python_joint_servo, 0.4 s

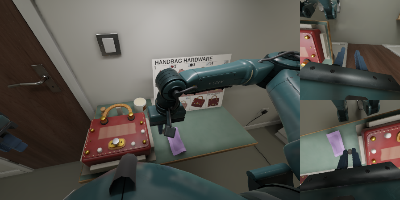R joints 95 37 -92 130 -87 89 -87, 312 -102 123, 0 -1 -100, -1 100 -1, 14. L joints 109 88 -95 131 -81 100 -146, 306 350 173, 0 1 -100, 16 99 1, 30. Torso joints 345. Base. Head -10 43. Camera 111 -14 478, 72 -13 -68, -18 -98 0
right.servo_j([1.651, 0.650, -1.609, 2.275, -1.511, 1.547, -1.527])
right.gripper.move(0.014)
left.servo_j([1.895, 1.538, -1.661, 2.290, -1.417, 1.743, -2.541])
left.gripper.move(0.030)
torso.move(0.345)
base.move(0.000, 0.000, 0.000)
head.move(-0.176, 0.751)

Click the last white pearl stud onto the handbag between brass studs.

right.servo_j([1.657, 0.301, -1.571, 2.038, -1.483, 1.560, -1.414])
right.gripper.move(0.000)
left.servo_j([1.894, 1.539, -1.662, 2.290, -1.417, 1.741, -2.542])
